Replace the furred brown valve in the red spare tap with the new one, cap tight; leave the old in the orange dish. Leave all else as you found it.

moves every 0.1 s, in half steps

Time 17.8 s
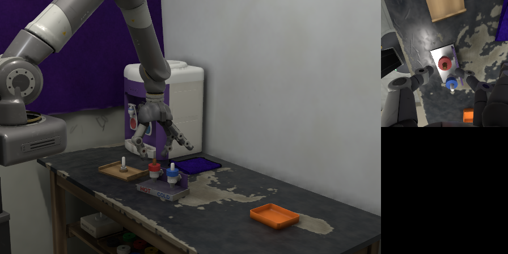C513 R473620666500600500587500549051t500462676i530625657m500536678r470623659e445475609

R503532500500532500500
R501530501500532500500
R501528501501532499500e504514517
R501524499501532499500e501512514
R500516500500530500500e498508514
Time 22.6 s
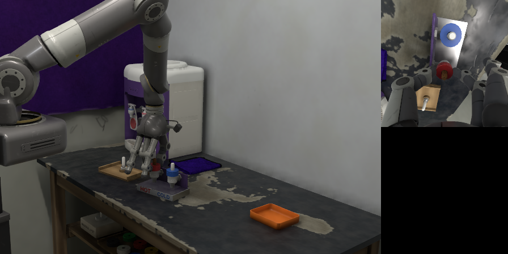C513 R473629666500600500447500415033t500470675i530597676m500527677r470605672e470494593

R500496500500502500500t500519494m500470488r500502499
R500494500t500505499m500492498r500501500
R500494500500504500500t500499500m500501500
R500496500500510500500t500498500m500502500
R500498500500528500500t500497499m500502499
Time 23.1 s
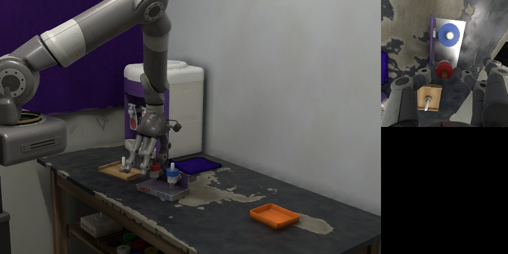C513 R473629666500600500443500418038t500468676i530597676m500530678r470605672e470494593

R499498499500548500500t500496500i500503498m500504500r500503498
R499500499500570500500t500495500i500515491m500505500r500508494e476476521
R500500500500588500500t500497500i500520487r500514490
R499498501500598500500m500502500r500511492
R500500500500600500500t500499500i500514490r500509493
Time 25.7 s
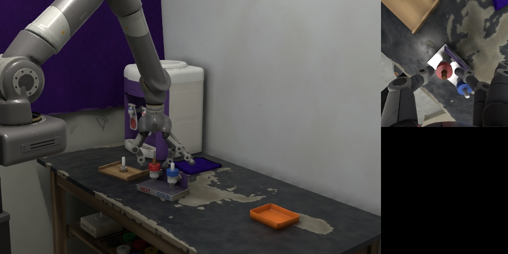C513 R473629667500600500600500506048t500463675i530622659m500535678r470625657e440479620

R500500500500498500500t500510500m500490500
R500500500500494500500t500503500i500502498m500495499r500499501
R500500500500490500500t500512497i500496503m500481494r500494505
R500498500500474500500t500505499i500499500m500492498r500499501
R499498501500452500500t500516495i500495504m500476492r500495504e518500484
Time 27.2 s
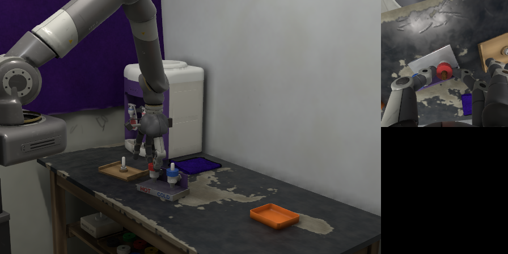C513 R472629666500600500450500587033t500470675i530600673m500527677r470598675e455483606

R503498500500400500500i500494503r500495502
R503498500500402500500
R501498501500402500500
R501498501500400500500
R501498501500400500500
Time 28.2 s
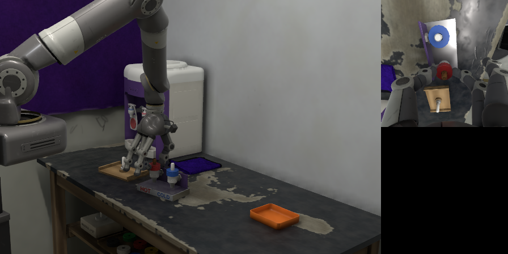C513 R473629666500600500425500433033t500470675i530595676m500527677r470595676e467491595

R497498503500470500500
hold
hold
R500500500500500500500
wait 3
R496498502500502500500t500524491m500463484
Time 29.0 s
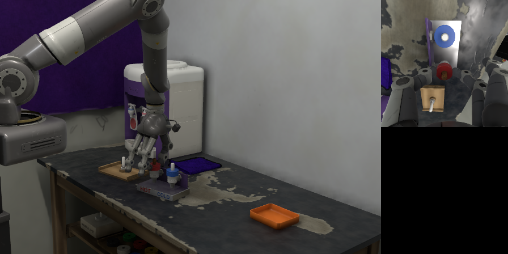C513 R473629666500600500435500424033t500471675i530595676m500527677r470595676e468491595

R496498502500504500500t500510497m500484495
R494500503500506500500t500499500m500500501
R496500502501510501500t500498500m500501500
R496500502501526501500t500498500m500502500
R499500501500548500500t500497500m500503499
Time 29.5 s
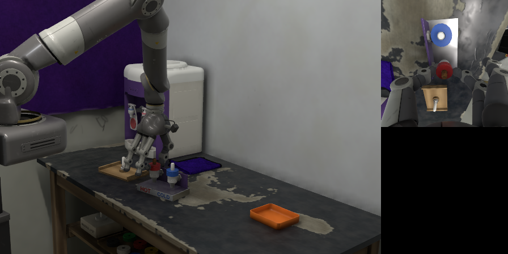C513 R473628666500600500430500429038t500468675i530595676m500529678r470595676e467491595

R500500500499572499500t500497500
R500498500500590500500
R500498500500598500500t500498500i500514493m500503500r500514493
R500500500500600500500t500498500i500517491m500503501r500520489e484486515
R500500500500600500500i500520488r500522486
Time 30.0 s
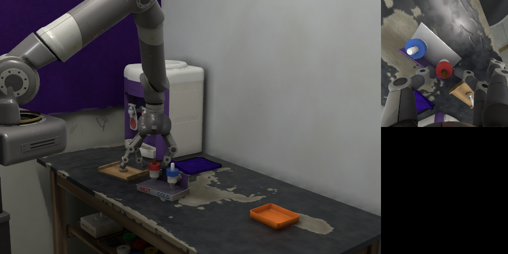C513 R473628666500600500400500510045t500465675i530606671m500533677r470606671e463487600

R500500500500600500500i500516489r500516489
R500500500499600499500i500512490r500511491
R500500500499598499500i500508493r500507494
R500500500500598500500
R500498500500600500500e481490515
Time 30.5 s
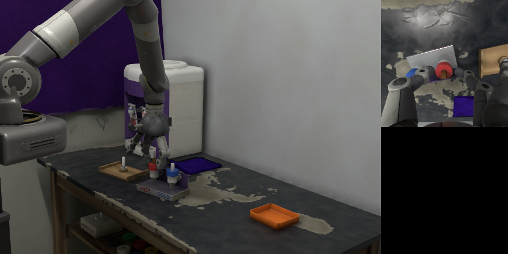C513 R473629666500600500452500588047t500464675i530623658m500534678r470623658e456483606

R500498500500600500500
R500500500500598500500
R500500500500598500500
R501500499500600500500
R500500500500600500500
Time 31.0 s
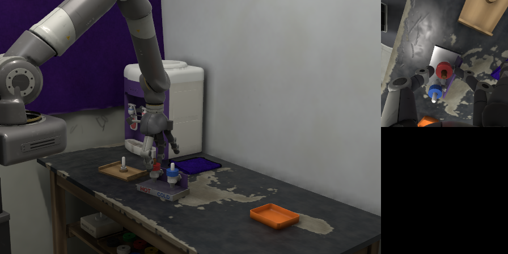C513 R473628666500600500546500589047t500464675i530624657m500534678r470624657e449480612

R500500500500598500500
R500498500500598500500
R500500500500596500500
R499500499500578500500
R500500500499556499500
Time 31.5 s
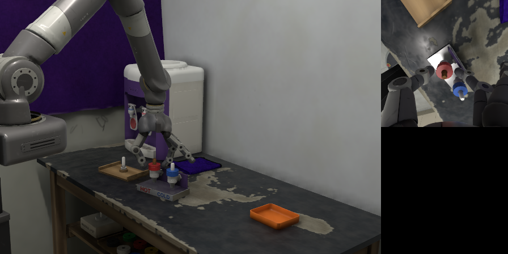C513 R473628666499600500598501519047t500464675i530624657m500534678r470624657e442479618

R500500500499528499500
R500500500
R501500499501500499500
hold
hold
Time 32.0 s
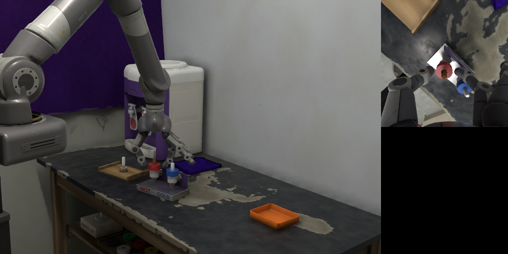C513 R473628666500600500600500506047t500464675i530624657m500534678r470624657e440478620

R499500501500498500500t500503500m500496500
Rt500510500m500490500
R500500500499494501500t500506499i500498502m500489498r500498502
R500500500499488501500t500501500i500501500m500498500r500501500
R500500500500474500500t500506499i500499501m500488497r500499501
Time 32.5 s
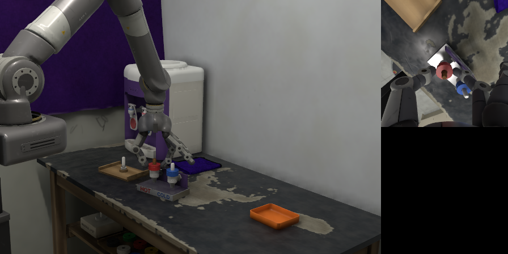C513 R473629667500600500599500511038t500468675i530624658m500529678r470624658e441479619

R500498500500454500500t500518495i500494505m500472490r500495505
R499498499500428500500t500529489i500493506m500457480r500492507e527502476
R499500499500410500500t500529489i500492506m500457479r500492506
R500500497501402501500t500530488i500492506m500456478r500492506
R501498499500400500500i500492506r500493505
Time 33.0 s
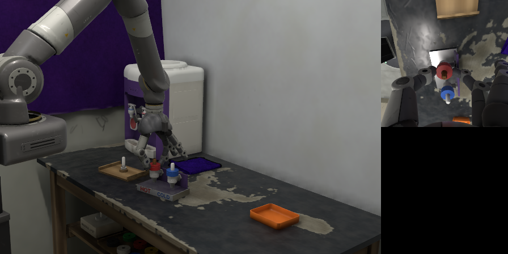C513 R473628667500600500567500574033t500470675i530615665m500527677r470614666e447480614

R501498499500402500500i500492505r500492505
R500500500499402501500i500492505r500493505
R500500500499400501500i500492505r500493504
R500498500500400500500i500492505
R501500501500400500500i500492504r500499500
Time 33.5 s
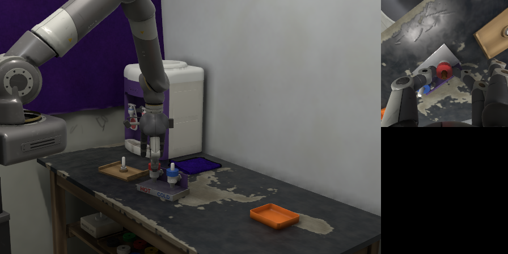C513 R472628666500600500477500597033t500470675i530603672m500527677r470603673e455482607

R501500501500402500500r500497501
R501500501500402500500i500496502r500496502
R501500501500400500500i500496502r500495503
R501500501500400500500r500495502e526518477
R500500503500400500500
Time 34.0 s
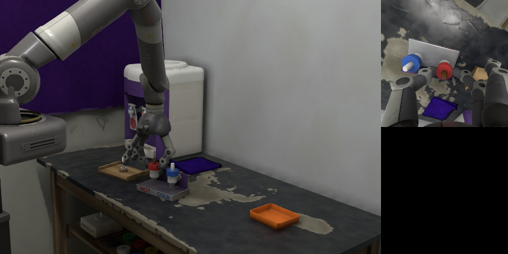C513 R473628666500600500411500545033t500470675i530596676m500527677r470600675e462486600

R500500503500400500500
R499500501500402500500r500498501
R499500501501402499500
R499500501501404499500
R499500501500420500500
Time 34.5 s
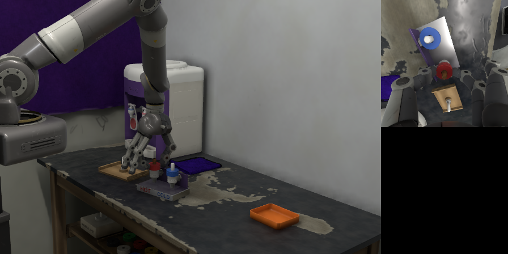C513 R473628666500600500417500444033t500470675i530595677m500527677r470595676e466490595

R497500503500442500500e511512491
R499500501500470500500
hold
R496500502
hold
Rt500523492m500466486
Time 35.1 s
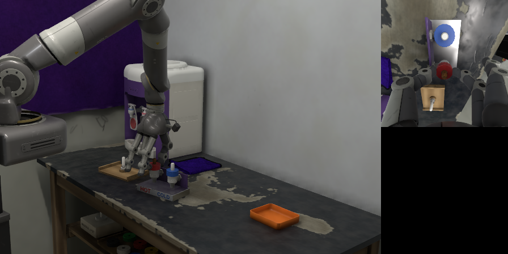C513 R473628666500600500435500424033t500470675i530595677m500527678r470595676e468491594

Rt500508498m500488497
R496500502501502499500t500499500m500501500
R496500502501506499500t500498500m500502500
R496500502500512500500t500497500m500502500
R497500500500528500500t500496500m500503500
R500500500500548500500t500495500i500515492m500506500r500515492
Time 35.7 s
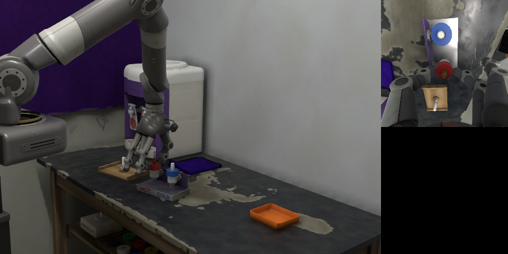C513 R473628666500600500427500432041t500466676i530595677m500530678r470595676e467491595

R500500500500572500500i500520488m500505500r500517491
R500500500500590500500t500498500i500521487m500503500r500520487
R500500500500598500500i500516489r500515489e487488515
R500500500500600500500i500511491r500513490
R500500500500600500500i500507494
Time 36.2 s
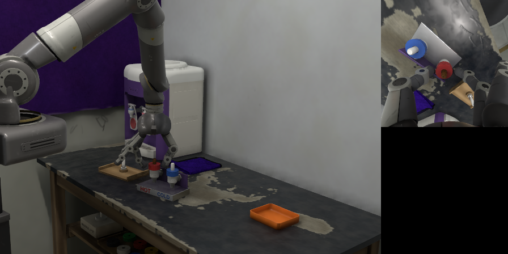C513 R473628666500600500400500510048t500463676i530622660m500535678r470620661e463487599

R500500500500600500500r500505496
R500498500500600500500i500505496
R500498500500598500500
R500500500500598500500
R500500500500600500500i500501499
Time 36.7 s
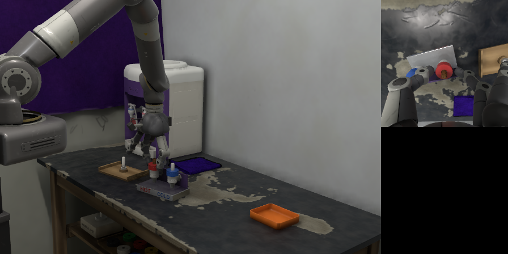C513 R473628666500600500452500588048t500463676i530624657m500535678r470625657e456483605

R500500500500600500500e480492517
R500500500500598500500
R500498500500598500500
R500498500500600500500
R500500500500600500500
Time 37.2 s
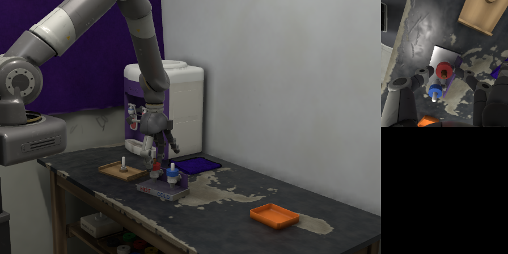C513 R473628666500600500546500589048t500463676i530625657m500535678r470625657e450480611

R501500499500598500500
R500500500500598500500
R500500500500596500500
R500500500500578500500
R500500500500554500500
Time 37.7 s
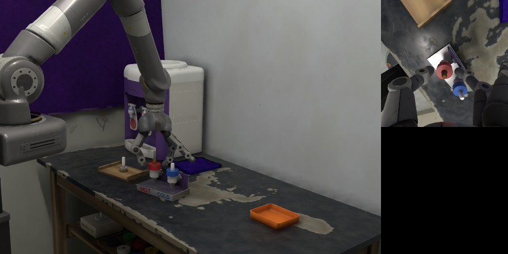C513 R473628666500600500598500519048t500463676i530624657m500535678r470625657e442479618

R500500500501528499500
hold
R499500499500500500500
hold
R500500500t500504500m500496500
R500500500500498500500t500511500m500489500
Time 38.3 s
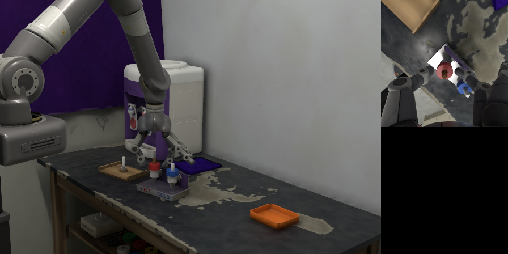C513 R473628666500600500600500506048t500463676i530624657m500535678r470625657e441478619

R500500500500496500500t500507499i500498502m500489498r500499501
R500500500500494500500t500502500i500500499m500498500r500500499
R499500501500490500500t500506499i500499501m500489497r500499501
R499498501500474500500t500518495i500497503m500472490r500497503
R500498500500454500500t500528489i500495504m500457480r500495504
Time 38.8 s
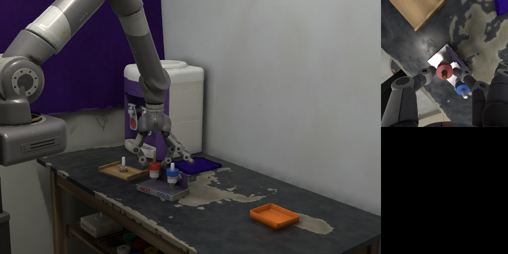C513 R473628667500600500598500518035t500470676i530622660m500528678r470622660e442478618

R500500500500430500500t500529488i500492507m500455478r500491507
R499500501500408500500t500530488i500492506m500455478e531506474
R499498501500400500500i500492506r500492506
R500498500500402500500i500492505r500492505
R497500500500402500500i500492505r500492505
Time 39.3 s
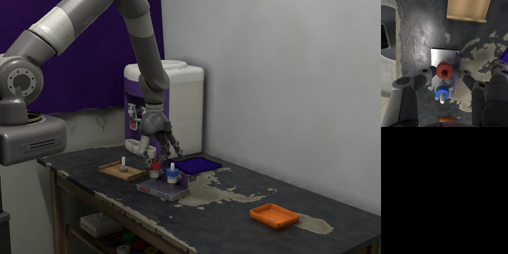C513 R473628666500600500552500585033t500471675i530611668m500527678r470611668e449480612

R497500500499400501500t500529488i500493504m500456478r500493504
R500498500499400501500i500493504r500492504
R499500499500402500500
R499500499500402500500i500494503r500494503
R499498499499400501500r500494503
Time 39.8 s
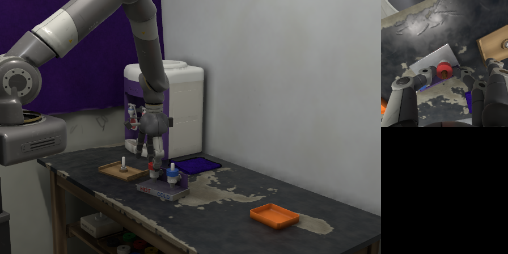C513 R473628666500600501459500591033t500471675i530601674m500527678r470600674e456483605

R499500499499400501500e528516474
R499500499500400500500i500497501r500496502
R499498499500402500500
R499500499499402499500i500497501
R500500500499400499500
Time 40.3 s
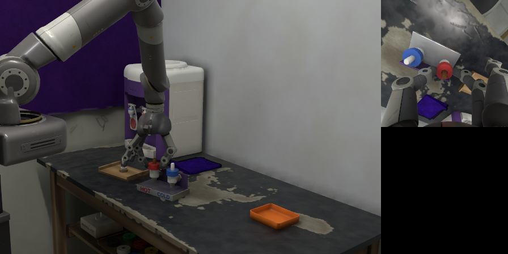C513 R473628666500600500402500518033t500471675i530596676m500527678r470595676e463487599

R500498500500400500500
R500500500500400500500e522518479
R500500500500404500500
R500500500500422500500
R500500500501444499500
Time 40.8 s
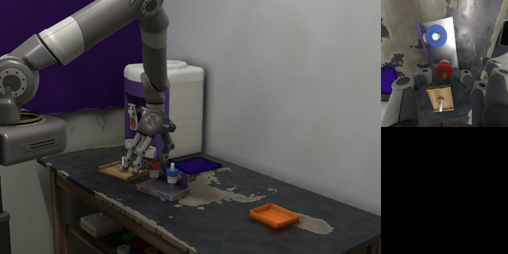C513 R473628666499600500425499433033t500471675i530595676m500527678r470595677e468491594

R499500499501470499500
hold
hold
R499498499500502500500t500522492m500466486
Rt500508498m500488497
R497500500500506500500t500499500m500501500
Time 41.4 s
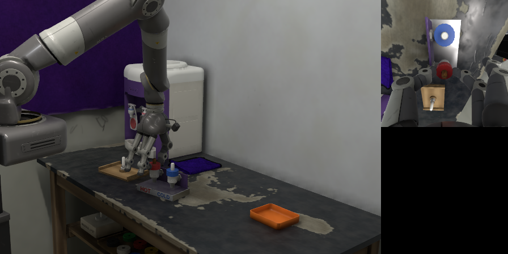C513 R473628666500600500435500424033t500470675i530595676m500527678r470595677e468491594

R497500500500512500500t500498500m500502500
R499500501500526500500t500498500m500503500
R499500501500546500500t500497500m500504500
R500500500500572500500t500495500i500514493m500506500r500515492
R501500499500592500500t500494500i500517491r500522487e488488511
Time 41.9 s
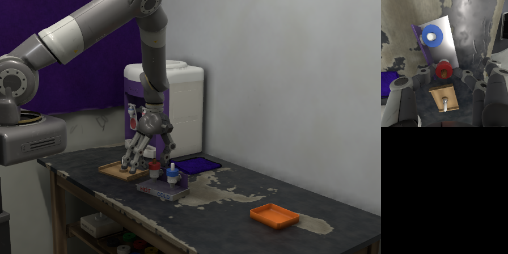C513 R473628666500600500411500454043t500465676i530598675m500532678r470597675e466490596

R500498500500598500500t500497500i500517490m500503500r500522486
R500500500500600500500i500515489r500515489
R499500501500600500500i500513490r500510492
R499500501500600500500i500510492
R500498500500600500500i500506495r500504497e481488518
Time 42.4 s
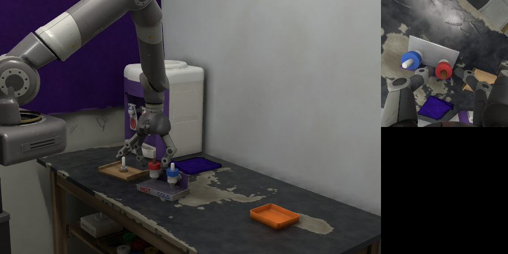C513 R472628666500600500412500547049t500462676i530622659m500535678r470622659e461485601

R501498499500598500500r500502498
R501500499500598500500
R500500500500600500500
R500500500500600500500r500504496
R500500500500598500500r500505496
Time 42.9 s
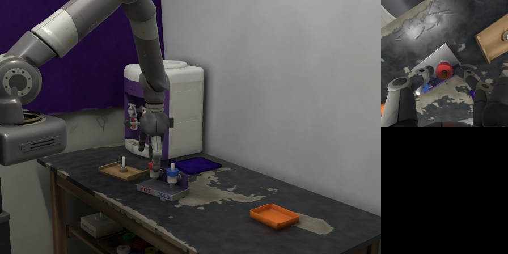C513 R473628666500600500480500598049t500462676i530624657m500535678r470620661e454482607

R500498500500598500500
R500500500500600500500e478492521
R500500500500600500500r500501499
R501500499500598500500
R500500500500598500500
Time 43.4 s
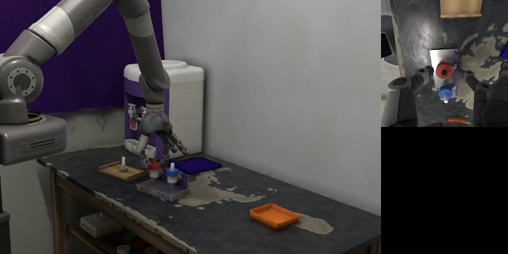C513 R473628666500600500576500565049t500462676i530624657m500535678r470625657e447479614

R500500500500596500500
R500500500500578500500
R500498500500554500500
R500498500500528500500
R500500500500508500500
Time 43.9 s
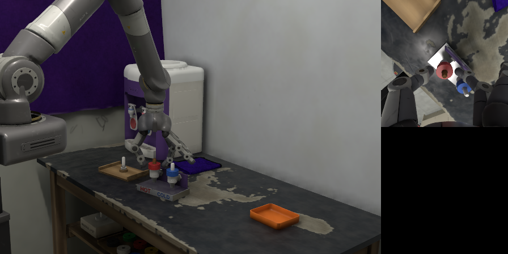C513 R473628666500600500600500506049t500462676i530624657m500535678r470625657e441478618

hold
hold
Rt500504500m500495500
R500500500500498500500t500511500m500489500
R500500500500494500500t500507498i500498502m500488497r500498502
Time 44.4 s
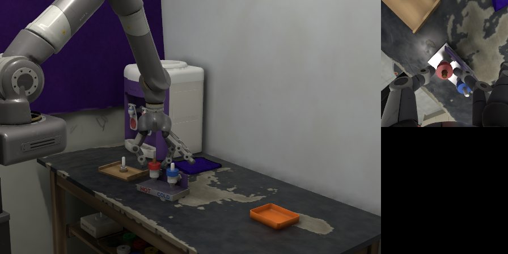C513 R473628666500600500600500507038t500468676i530624657m500529678r470625657e442478618

R500500500500490500500t500502500i500501500m500497500r500500499
R500500500500474500500t500505499i500499501m500490498r500499501
R500498500500454500500t500517495i500496503m500474491r500497503
R500498500500428500500t500528490i500493506m500459481r500495504
R497500500500408500500t500530488i500492506m500456477r500492507
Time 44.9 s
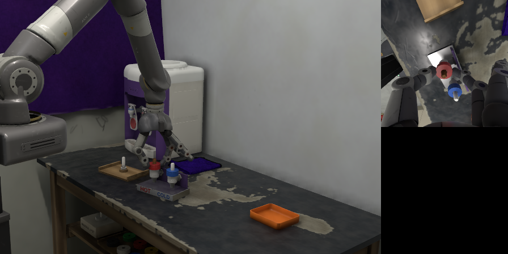C513 R473628666500600500590500543033t500470675i530617663m500526678r470620661e444479616

R497500500500402500500t500530488i500494505m500456478r500492506e531508472
R499500499500402500500i500495503r500492506
R500500500500400500500i500498501r500492505
R499500501500400500500i500498501r500492505
R500500500499402501500i500494504r500493504
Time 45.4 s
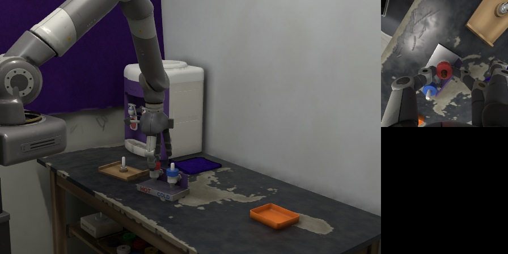C513 R473628666500600500506500600032t500471675i530609669m500526678r470607670e452481609

R500500500499402501500i500493504r500492504
R499500499500400500500
R499500499500400500500t500528489m500457479r500494503
R500500500500402500500i500497501r500494503
R500500500500400500500i500496502r500494503e527516476
